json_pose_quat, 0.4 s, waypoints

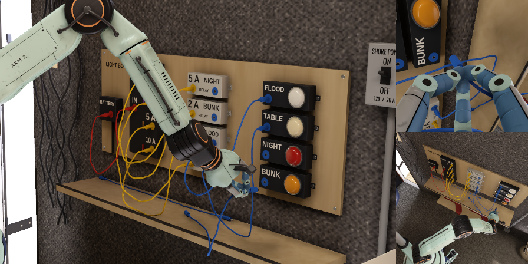R 603 -202 167, 79 22 -57, -61 25 -75, 0, tips 0 -3 147, 5 5 148, -5 5 148. Base. Camera -320 -1475 583, 52 84 -18, 85 -52 2
{"arm": {"position": [0.603, -0.202, 0.167], "rotation": [0.419, -0.579, 0.671, -0.196], "gripper": 0.000, "thumb": [0.000, -0.003, 0.147], "index": [0.005, 0.005, 0.148], "middle": [-0.005, 0.005, 0.148]}, "base": [0.000, 0.000, 0.000]}

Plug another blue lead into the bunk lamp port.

{"arm": {"position": [0.638, -0.148, 0.155], "rotation": [0.495, -0.608, 0.590, -0.194], "gripper": 0.071, "thumb": [0.000, 0.037, 0.109], "index": [-0.040, -0.023, 0.087], "middle": [0.039, -0.023, 0.088]}}
